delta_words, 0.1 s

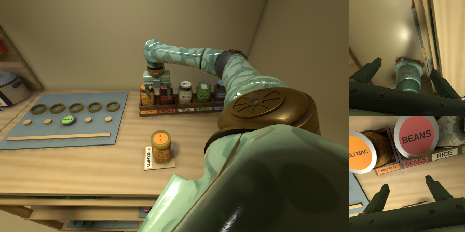R -73 444 580, 2 100 0, 100 -2 6, 82. L -527 395 58, 3 100 -2, 51 0 86, 110. Base. Head -59 45. Camera 581, 0 70 71, 100 0 0

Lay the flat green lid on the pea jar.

R left 45 down 23 near 16 tipaway 0 L right 0 B500500500
